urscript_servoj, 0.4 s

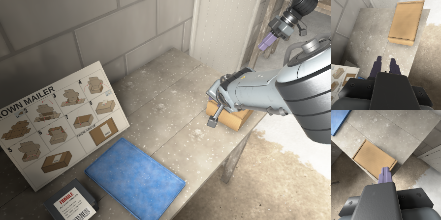R joints 6 48 -37 132 -59 -45 76, 331 -116 1038, 33 41 -85, 72 -69 -6, 0. L joints -13 94 -40 132 -7 -9 16, 311 281 1042, 40 -49 -78, -91 -11 -40, 26. Torso joints 616. Base. Camera 83 852 1630, 41 -53 -74, -77 -63 3
servoj([0.1094, 0.8418, -0.6411, 2.3087, -1.0239, -0.7858, 1.3253]) # right
rq_move(255) # right
servoj([-0.2263, 1.6359, -0.6973, 2.2979, -0.1276, -0.1651, 0.2729]) # left
rq_move(184) # left
set_torso([0.616])
set_base([0.000, 0.000, 0.0000])

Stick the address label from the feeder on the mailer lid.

servoj([0.1144, 0.8423, -0.6395, 2.3129, -1.0343, -0.7846, 1.3361]) # right
servoj([-0.2532, 1.6410, -0.6723, 2.3028, -0.1226, -0.1675, 0.2760]) # left
set_torso([0.573])
